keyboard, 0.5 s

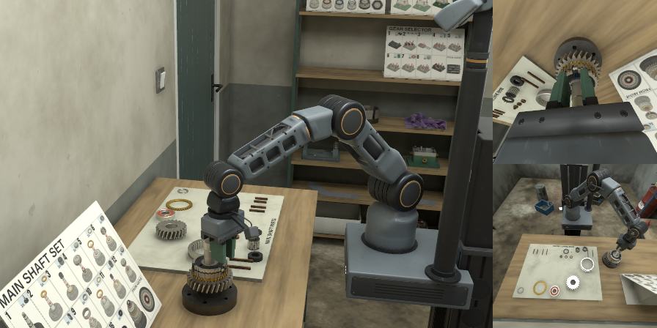R -39 650 1190, 1 100 0, -63 1 -78, 20. Base. Camera 793, 1 34 94, 100 -2 0

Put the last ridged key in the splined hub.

> d4 r90 w50 e6 z10
